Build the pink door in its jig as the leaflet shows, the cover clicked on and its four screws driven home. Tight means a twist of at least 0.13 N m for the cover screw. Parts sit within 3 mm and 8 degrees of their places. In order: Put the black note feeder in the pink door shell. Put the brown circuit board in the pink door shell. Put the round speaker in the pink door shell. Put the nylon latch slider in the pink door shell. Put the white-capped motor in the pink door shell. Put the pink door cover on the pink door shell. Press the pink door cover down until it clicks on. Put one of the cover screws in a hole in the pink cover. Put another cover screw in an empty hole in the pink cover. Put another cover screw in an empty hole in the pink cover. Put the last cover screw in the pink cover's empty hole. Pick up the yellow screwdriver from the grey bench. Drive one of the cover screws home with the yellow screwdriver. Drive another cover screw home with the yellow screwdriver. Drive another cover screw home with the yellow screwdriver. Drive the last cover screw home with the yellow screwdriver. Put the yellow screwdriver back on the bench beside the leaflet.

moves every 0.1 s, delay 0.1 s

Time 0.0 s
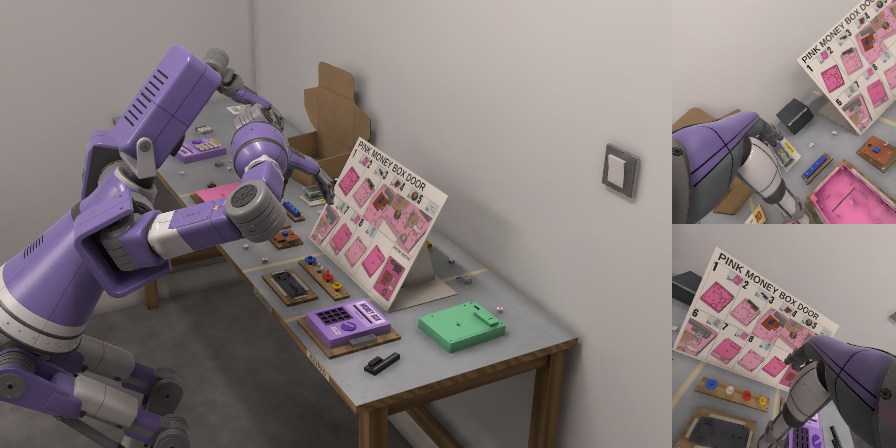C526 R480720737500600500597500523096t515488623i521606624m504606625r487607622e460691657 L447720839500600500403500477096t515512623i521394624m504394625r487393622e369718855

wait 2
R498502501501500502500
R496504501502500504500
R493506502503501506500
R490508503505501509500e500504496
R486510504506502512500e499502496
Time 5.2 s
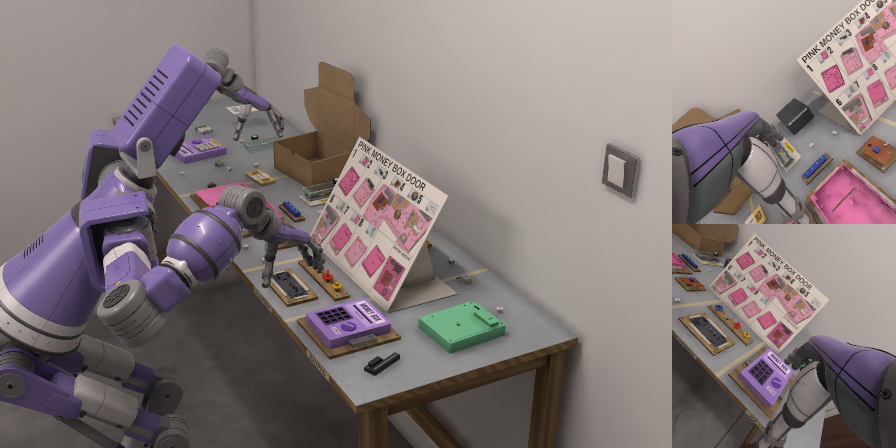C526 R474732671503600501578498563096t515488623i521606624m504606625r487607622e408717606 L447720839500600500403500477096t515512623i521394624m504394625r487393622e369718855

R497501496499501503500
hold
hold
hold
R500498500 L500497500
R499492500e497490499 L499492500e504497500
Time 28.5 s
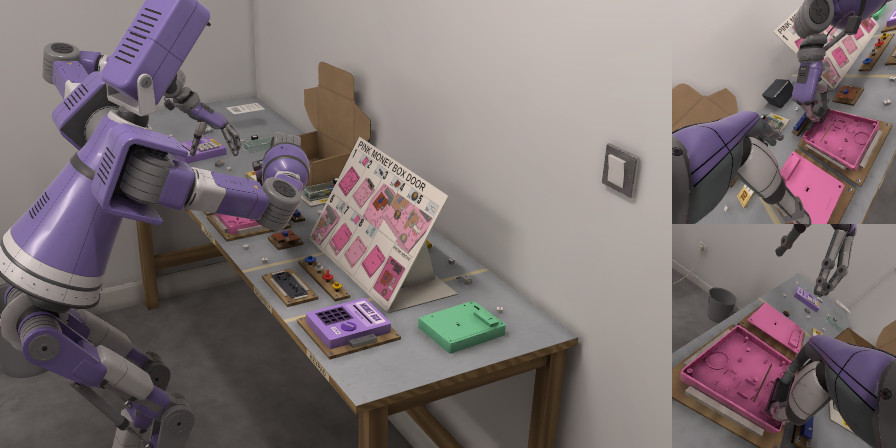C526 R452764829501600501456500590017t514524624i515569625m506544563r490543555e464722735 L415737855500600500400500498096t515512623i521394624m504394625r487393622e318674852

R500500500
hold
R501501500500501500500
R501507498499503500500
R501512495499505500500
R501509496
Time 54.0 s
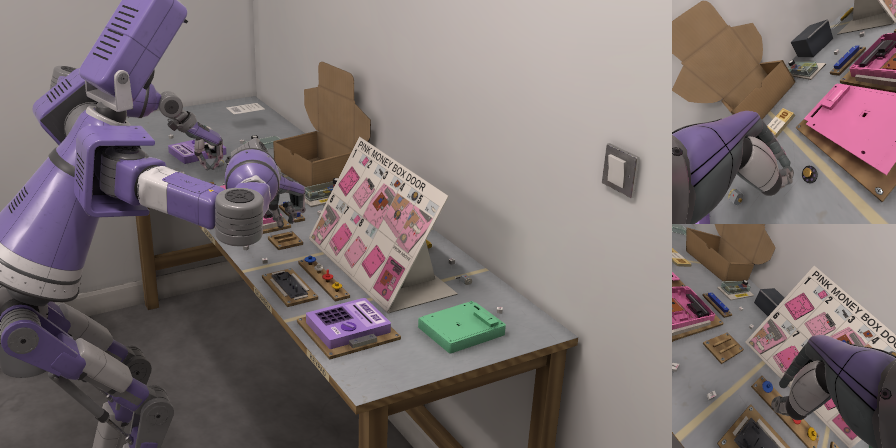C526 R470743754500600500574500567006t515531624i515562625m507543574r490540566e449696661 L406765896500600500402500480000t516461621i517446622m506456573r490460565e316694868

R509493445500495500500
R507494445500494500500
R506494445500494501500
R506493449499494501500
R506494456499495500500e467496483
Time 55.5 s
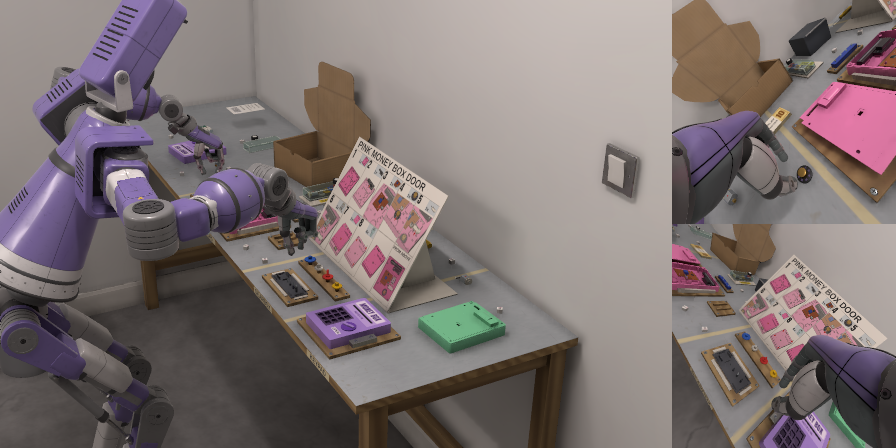C526 R477737711500600500563500578006t515531624i515562625m507543574r490540566e414689635 L406769893500600500402500480014t515473624i515434626m507456574r490460566e317696868

L500516497
L500511499
L500505500
hold
hold
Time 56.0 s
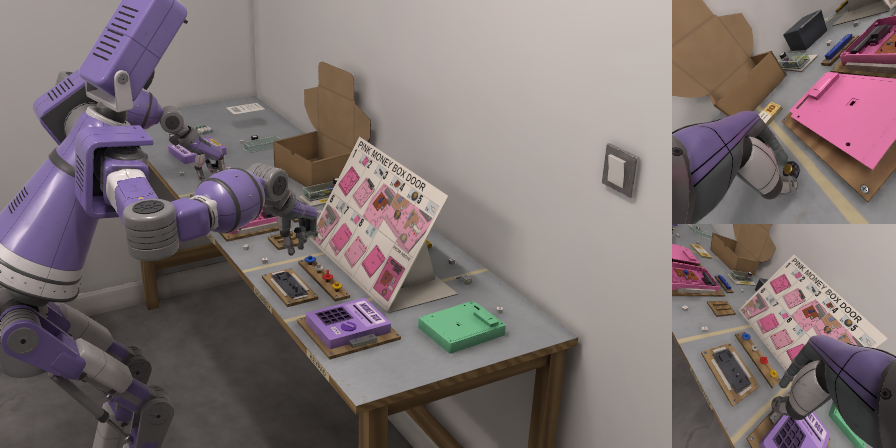C526 R477737711500600500563500578006t515531624i515562625m507543574r490540566e414689635 L406776893500600500402500480014t515473624i515434626m507456574r490460566e318698868

Lt500494500i500506500
hold
Lt500494500i500506500
Lt500495500i501506500
Lt500495500i501506500
Lt500498499i500503499
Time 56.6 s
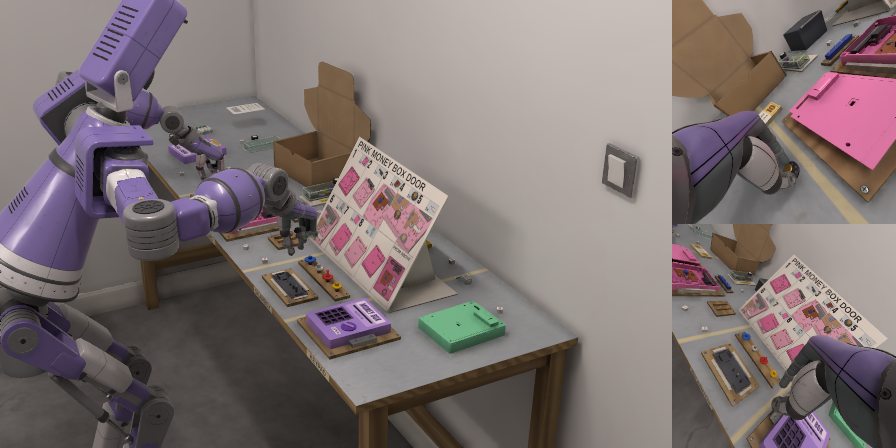C526 R477737711500600500563500578006t515531624i515562625m507543574r490540566e414689635 L406775893500600500402500480004t515467625i515440626m507456574r490460566e318698868

L500501500t501494498i501507497m500500499r500500499
Lt501491497i501509496m500500497r500500497
hold
Lt501490497i502509497m500500497r500500497
Lt501493498i501507498m500500497r500500497
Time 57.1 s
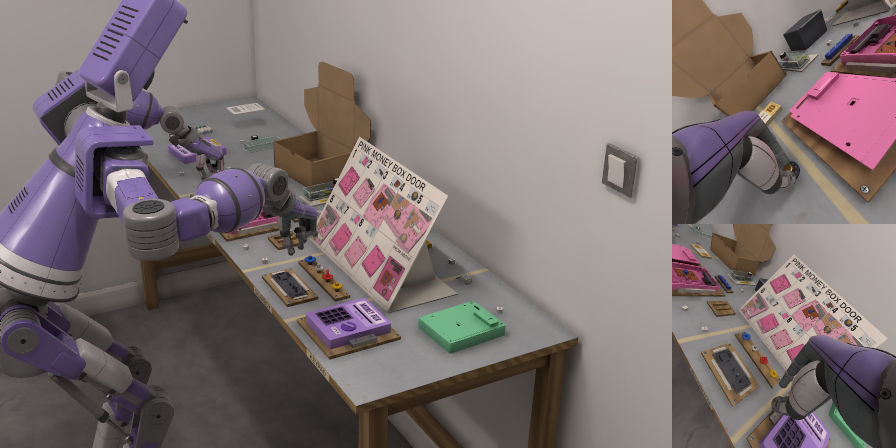C526 R477737711500600500563500578006t515531624i515562625m507543574r490540566e414689635 L406776893500600500402500480003t515466624i516442625m507456571r490460563e318698868

Lt501496499i501505499m500500497
Lm500500497r500499498
L500495500
L500486500t500495499
L501479497500501500500
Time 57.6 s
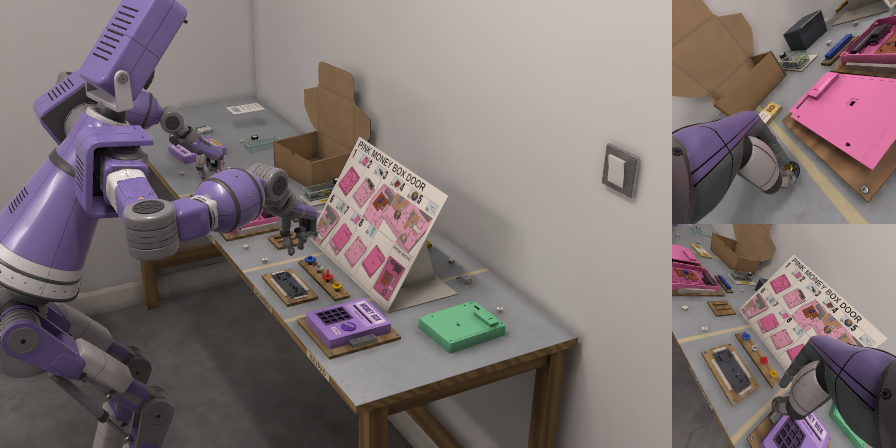C526 R477737711500600500563500578006t515531624i515562625m507543574r490540566e414689635 L406774893500600500402500480003t516467624i516441626m507456567r490459560e317697868

L502478492500503500500
L506480481500507500500
L510484466500512500500
L514487455500516500500
L515489450500517500500
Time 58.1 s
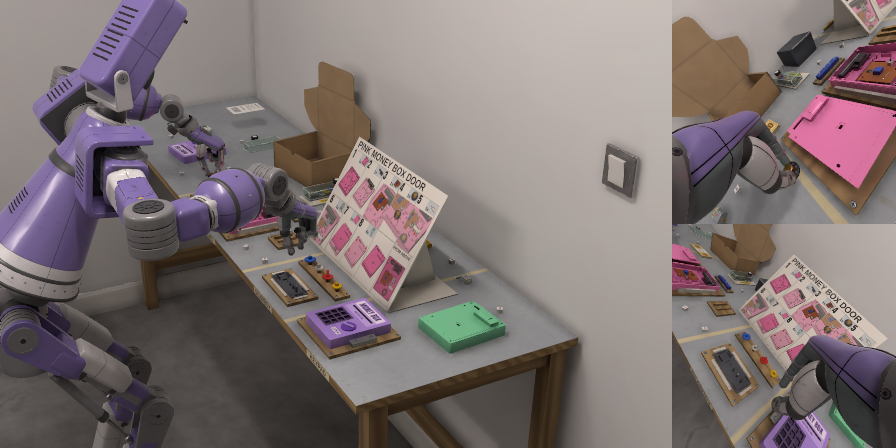C526 R477737711500600500563500578006t515531624i515562625m507543574r490540566e414689635 L409764882500600500400500493003t515467625i516441626m507456567r490459560e316694868

L516492447500518500500
L516495447499518500500
L516498445499519500500
L516500446500519500500
L516502447500518500500e526526502
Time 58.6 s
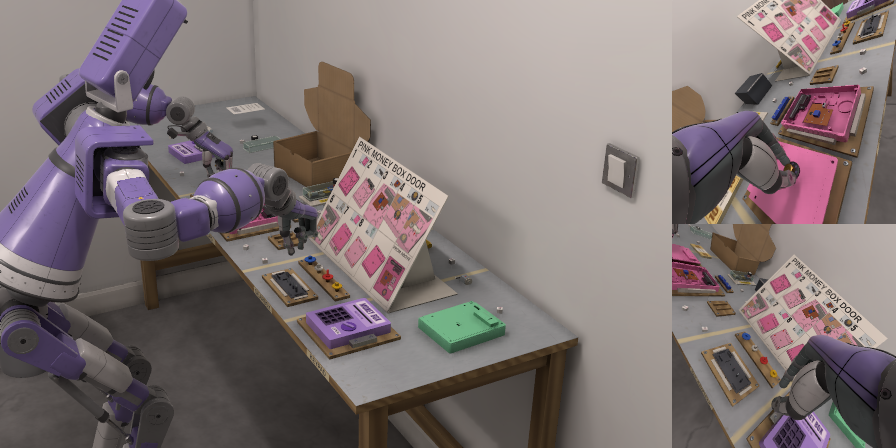C526 R477737711500600500563500578006t515531624i515562625m507543574r490540566e414689635 L418761854500600500404500526003t515467625i516441626m507456567r490459560e324704869

L517504445499519500500e531528501
L516507447499518500500e532528499
L514508451500517500500
L512507459500514500500
L509506469499510499500
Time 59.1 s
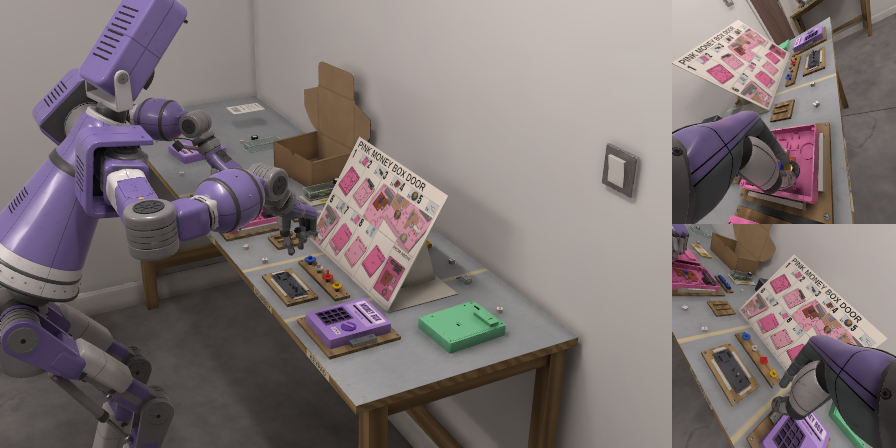C526 R477737711500600500563500578006t515531624i515562625m507543574r490540566e414689635 L426764826500600501417499556003t515467625i516441626m507456567r490459560e340718868

L505504482499506499500
L502502493500503500500
L501500499
hold
hold
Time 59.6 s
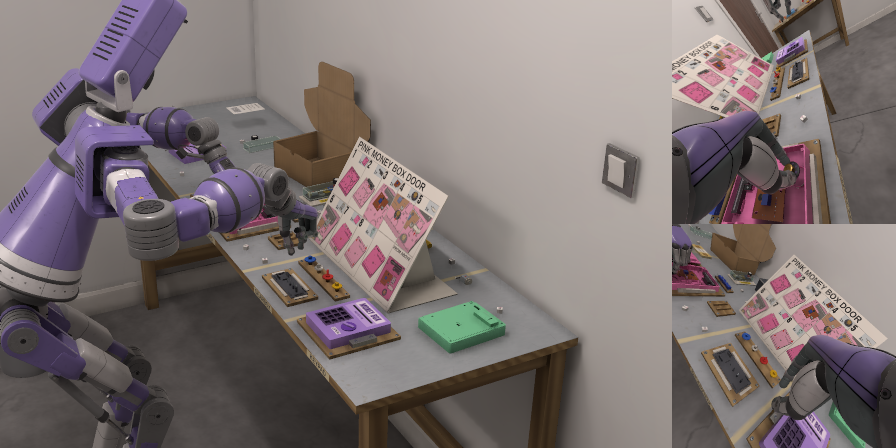C526 R477737711500600500563500578006t515531624i515562625m507543574r490540566e414689635 L428765820500600500422500563003t515467625i516441626m507456567r490459560e344721867

L500507501
L500513501
L500511501
L500504500
hold
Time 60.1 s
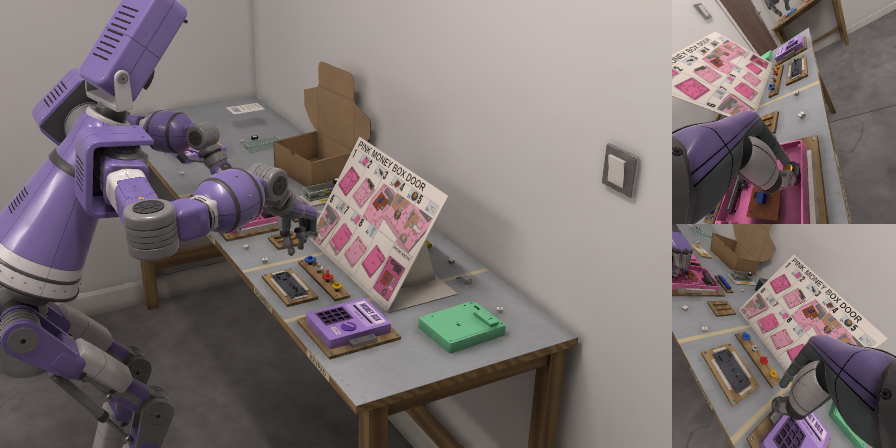C526 R477737711500600500563500578006t515531624i515562625m507543574r490540566e414689635 L428769820500600500422500563003t515467625i516441626m507456567r490459560e343722867

hold
L500500500
L500502500
L500504500
L500505500
L500505500
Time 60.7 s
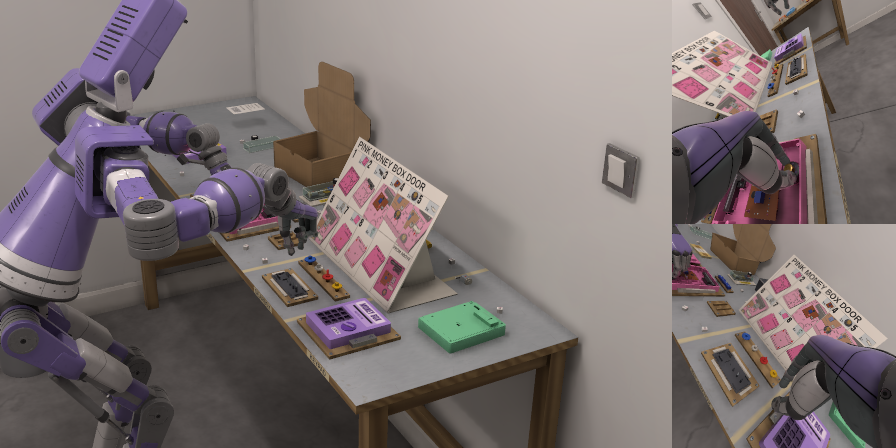C526 R477737711500600500563500578006t515531624i515562625m507543574r490540566e414689635 L428770820500600500422500563003t515467625i516441626m507456567r490459560e343722866

L500505500
L500505500
hold
hold
L500500500t501493498i501506498
hold
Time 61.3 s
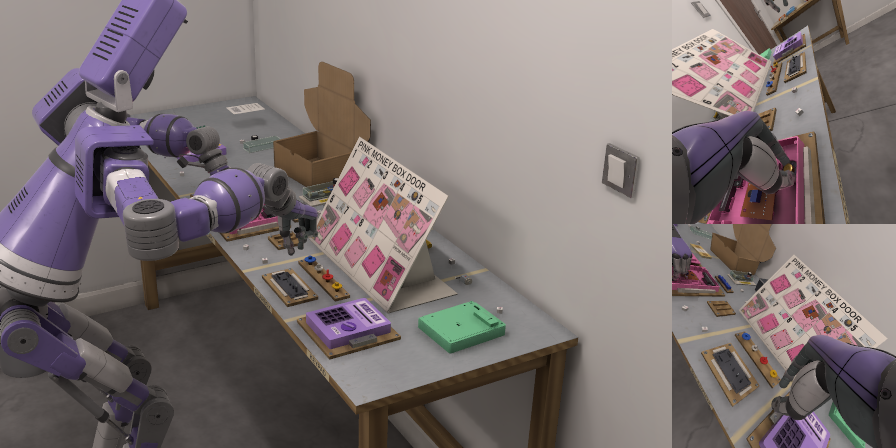C526 R477737711500600500563500578006t515531624i515562625m507543574r490540566e414689635 L428772820500600500422500563003t515467625i516442626m507456567r490459560e343723866

Lr500500499
Lt501494498
hold
hold
Lt500497499i500503499
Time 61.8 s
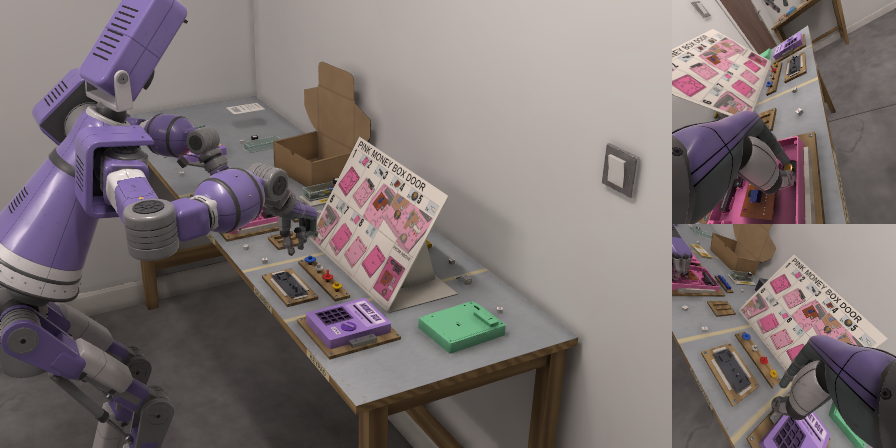C526 R477737711500600500563500578006t515531624i515562625m507543574r490540566e414689635 L428772820500600500422500563003t516466624i516441626m507456567r490459559e343723866

Lt500500501i500499500
Lt500501500
Lt500501500i500498500
Lt500502500i500498500
Lt500502500i500498500
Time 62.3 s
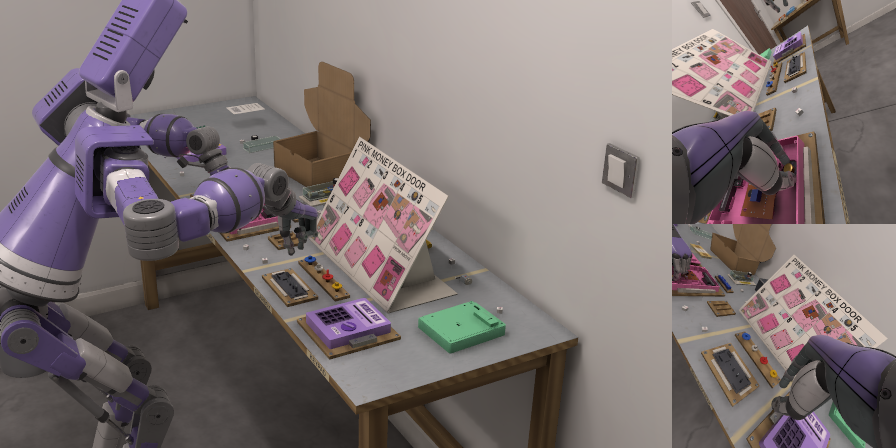C526 R477737711500600500563500578006t515531624i515562625m507543574r490540566e414689635 L428772820500600500422500563005t515468625i516440626m507456567r490459559e343723866

Lt500501500
Li499498500
Li499497500
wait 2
Lm500500501r500500501
Lm500501503r500501504
L500495500i500501500m499500505r500501505
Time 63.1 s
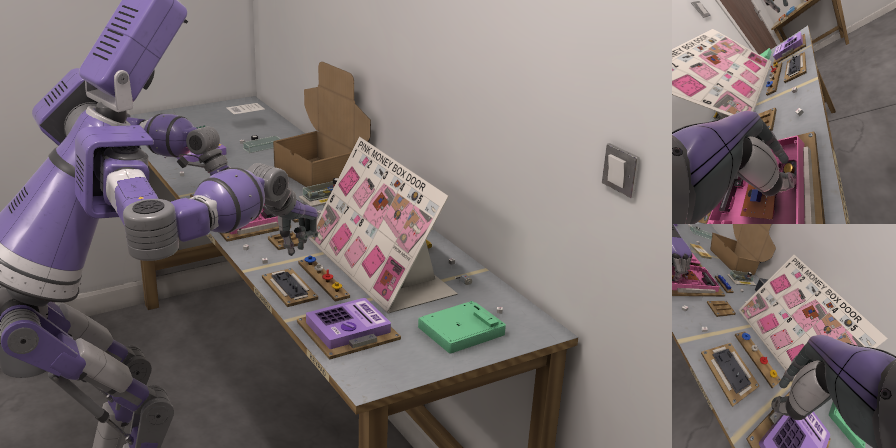C526 R477737711500600500563500578006t515531624i515562625m507543574r490540566e414689635 L428772820500600500422500563008t515469625i515437625m507456568r490459560e343723866

L500485501m499500505r500501505
L502475502m500500502
L503467504m500500502r500500502
L504466505m500500502
L504470505
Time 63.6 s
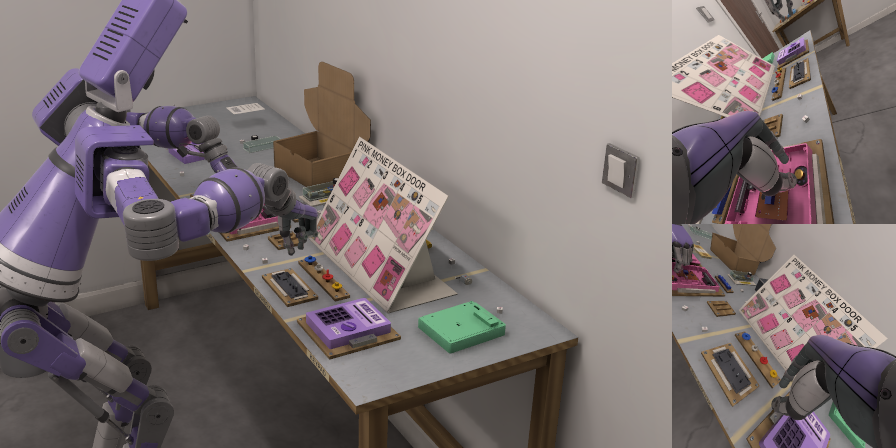C526 R477737711500600500563500578006t515531624i515562625m507543574r490540566e414689635 L429760821500600500422500563007t515469625i516437626m506457573r490460566e345719868

L503480503
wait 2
L500500500
hold
B500501500
B500504500
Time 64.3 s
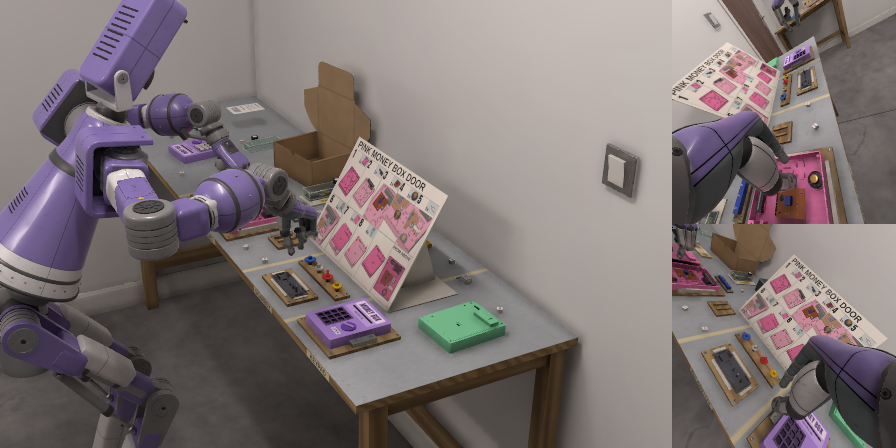C526 R477737711500600500563500578006t515531624i515562625m507543574r490540566e414689635 L430753822500600500422500563007t515469625i516437625m506457574r490460566e346717869

B500508500
B500512500
B500516500
B500520500
B500524500
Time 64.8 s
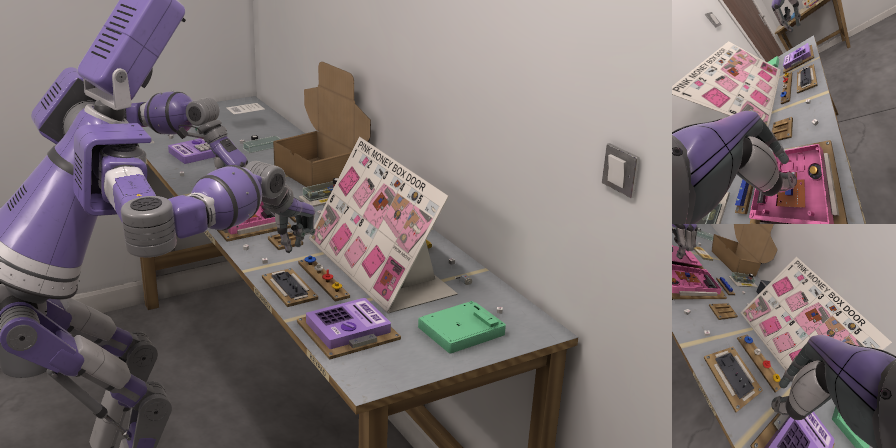C526 R474737716500600500563500578006t515531624i515562625m507543574r490540566e411689641 L428753827500600500422500563007t515469625i516437625m506457574r490460566e343717875

B499527500
B499530500
B500533500
B500535500
B500537500
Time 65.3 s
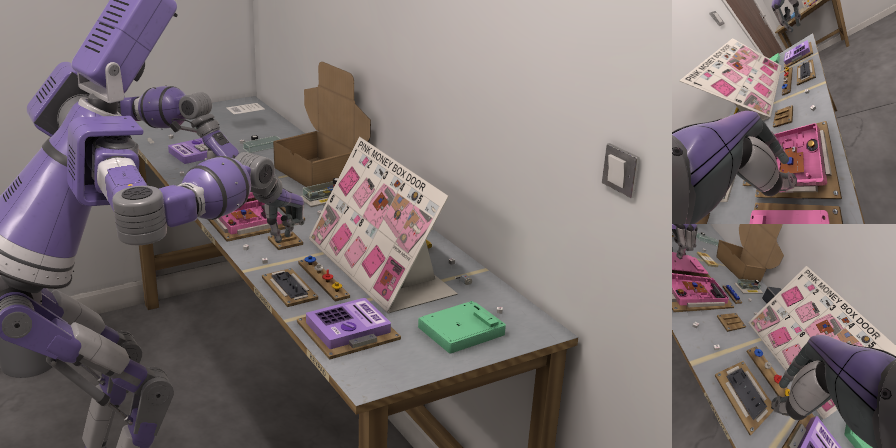C526 R467737729500600500563500578006t515531624i515562625m507543574r490540566e404689655 L421753841500600500422500563007t515469625i516437625m506457574r490460566e336717889

B499538500
B499539500
B500539500
B500539500
B500539500
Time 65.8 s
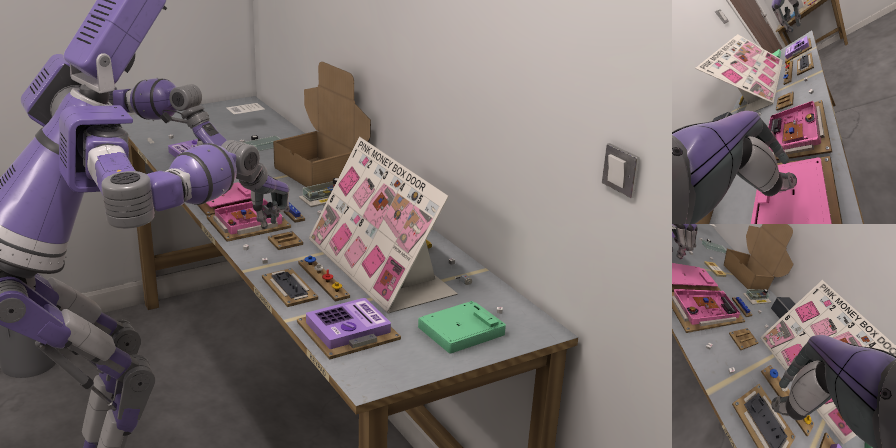C526 R459737746500600500563500578006t515531624i515562625m507543574r490540566e396689670 L412753857500600500422500563007t515469625i516437625m506457574r490460566e328717904

B499538500
B499536500
B500534500
B500532500
B500529500
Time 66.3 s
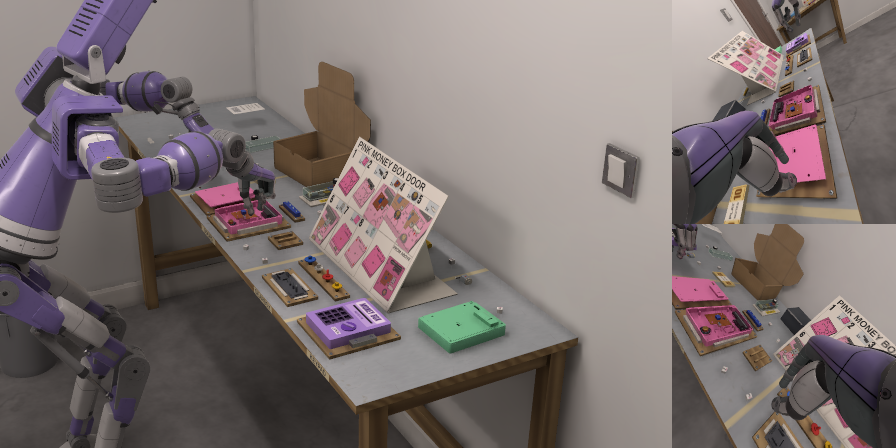C526 R449737765500600500563500578006t515531624i515562625m507543574r490540566e386689691 L402753877500600500422500563007t515469625i516437625m506457574r490460566e318717924

B500527500
B500524500
B499520500
B499515500
B500511500
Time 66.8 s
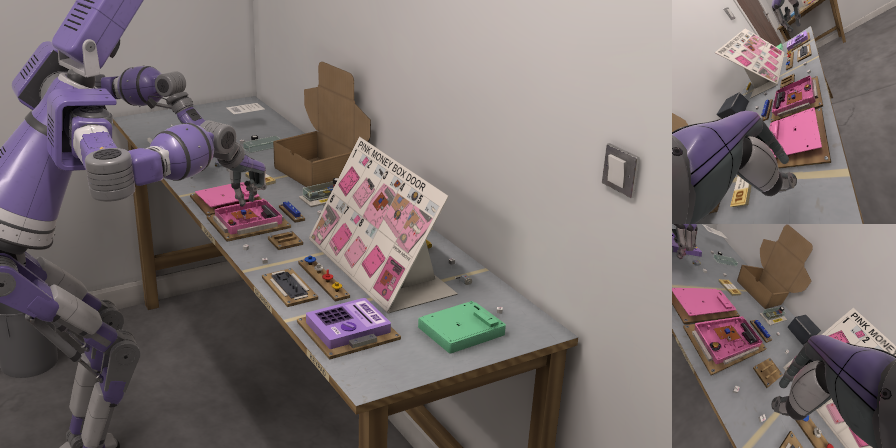C526 R443737777500600500563500578006t515531624i515562625m507543574r490540566e380689701 L397754888500600500422500563007t515469625i516437625m506457574r490460566e312717935

B500508500
hold
hold
hold
hold
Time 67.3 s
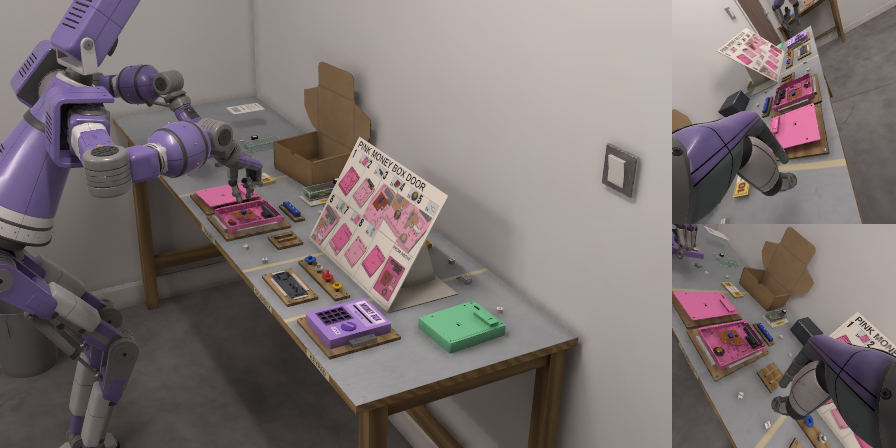C526 R442737779500600500563500578006t515531624i515562625m507543574r490540566e380689703 L395753890500600500422500563007t515469625i516437625m506457574r490460566e312717937

hold
L494501511500497500500
L488503522500493500500
L482504533500489500500
L478505541500486500500
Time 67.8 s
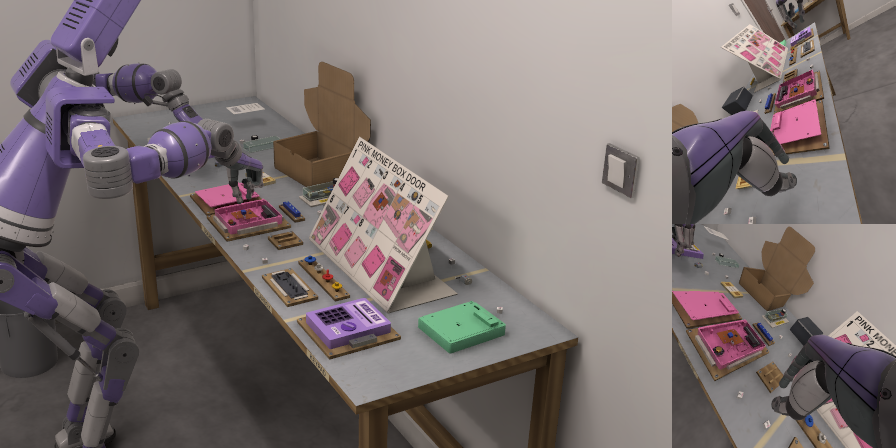C526 R442737779500600500563500578006t515531624i515562625m507543574r490540566e380689703 L392754896500600500418500557007t515469625i516437625m506457574r490460566e303713938

L475506546500484500500
L474506549500484500500
L475506549500484500500
L475506548500484500500
L474505549500484500500
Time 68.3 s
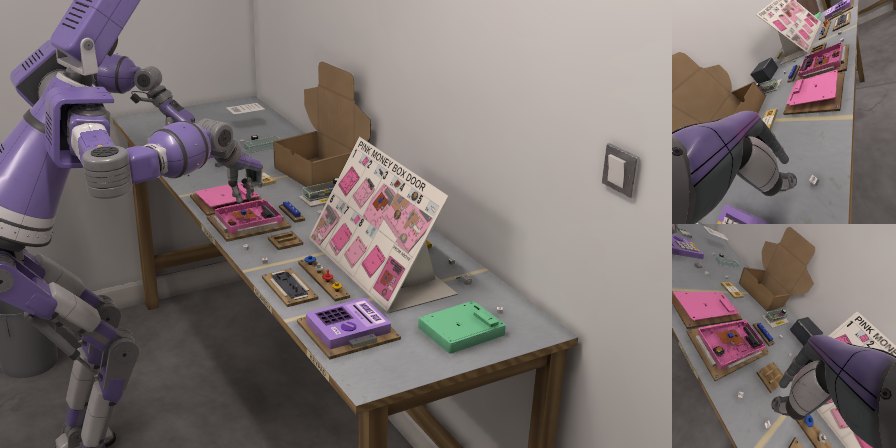C526 R442737779500600500563500578006t515531624i515562625m507543574r490540566e379689703 L379757922500600500405500531007t515469625i516437625m506457574r490460566e283695936

L474505548500484500500
L474505549500483501500
L473505550500483501500
L474505550501484500500e491486494
L474505549501484500500e492492495
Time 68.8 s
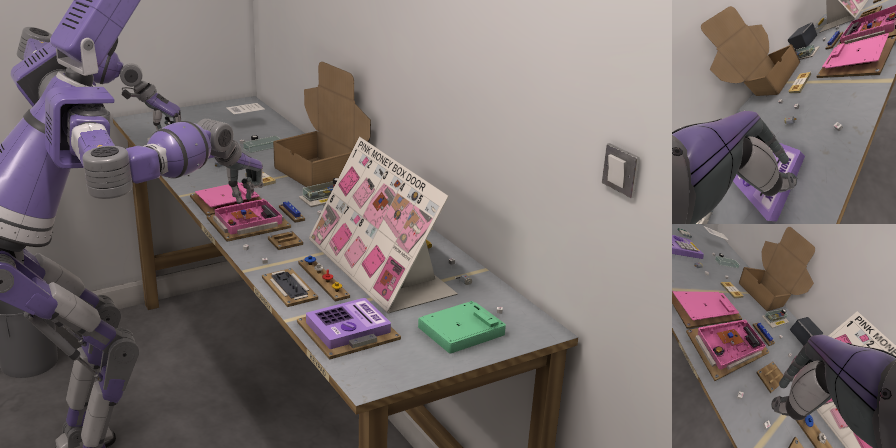C526 R442737779500600500563500578006t515531624i515562625m507543574r490540566e380689703 L365760948500600500400500501007t515469625i516437625m506457574r490460566e275682932

L475505548500484500500
L474507548500483500500
L474508549500483500500
L474507548500484500500
L475508546501485501500
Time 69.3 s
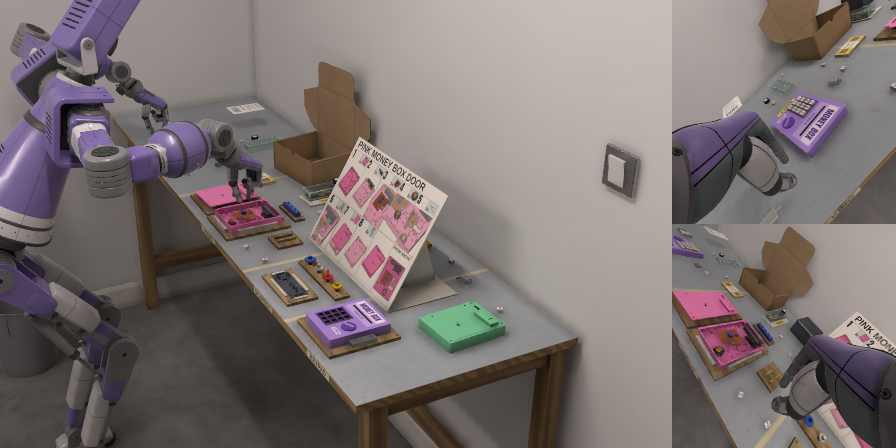C526 R442737779500600500563500578006t515531624i515562625m507543574r490540566e380689703 L353763971501600499403500474007t515469625i516437625m506457574r490460566e274681932

L478507542501486501500
L483506532500489500500
L488504523500492500500
L494502512
hold
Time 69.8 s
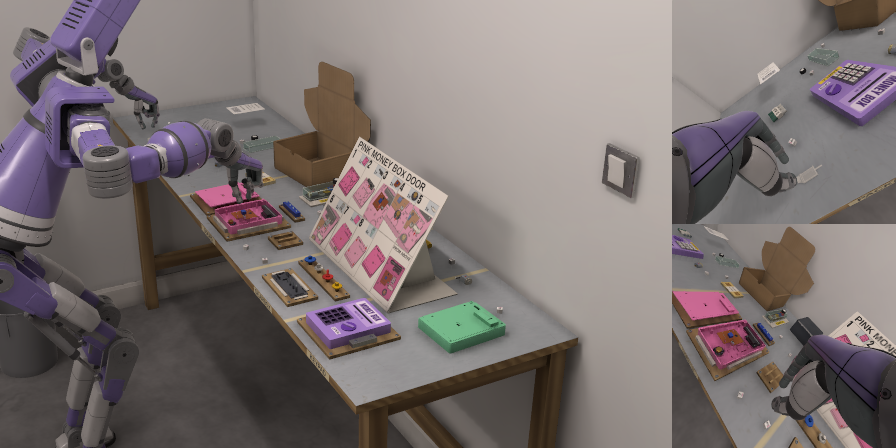C526 R442737779500600500563500578006t515531624i515562625m507543574r490540566e380689703 L342766991500600499412500452007t515469625i516437625m506457574r490460566e275685933

L500500500
hold
L500502499
L501511497501499500500
L502520495
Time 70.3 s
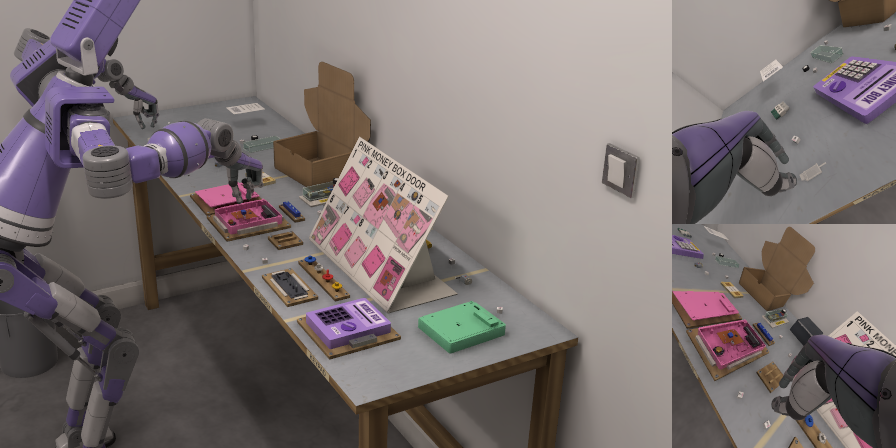C526 R442737779500600500563500578006t515531624i515562625m507543574r490540566e380689703 L342766991500600500412500452007t515469625i516437625m506457574r490460566e275685933

L502523496500499500500
L501520498
L501512499
hold
L500500500
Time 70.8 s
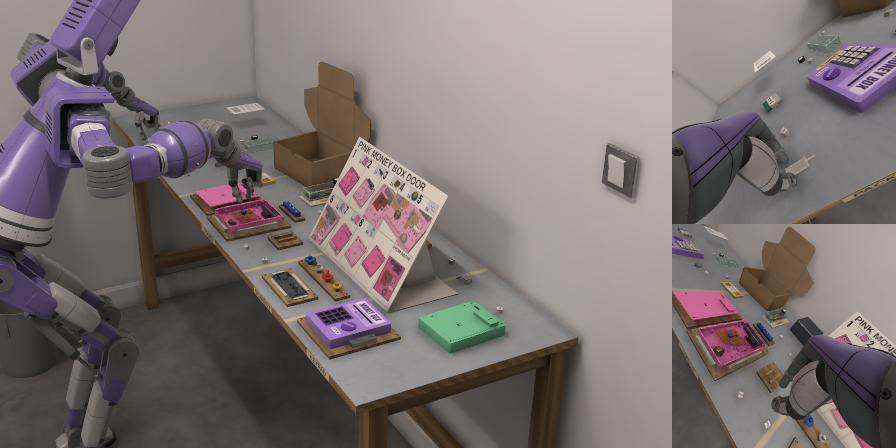C526 R442737779500600500563500578006t515531624i515562625m507543574r490540566e380689703 L343776990500600500413500451007t515469625i516437625m506457574r490460566e277689934

hold
hold
L500501500
L500503500
L500504500
L500503500
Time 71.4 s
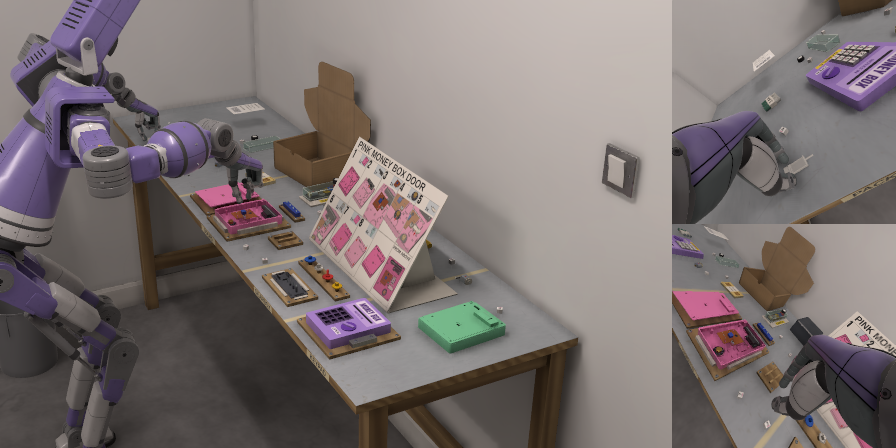C526 R442737779500600500563500578006t515531624i515562625m507543574r490540566e380689703 L343776990500600500413500451007t515469625i516438625m506457574r490460566e277690934

L500500500
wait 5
Lt500495500i500504500
Li500505500
L500501499t500494500i501505500
Lt500495500i501506500
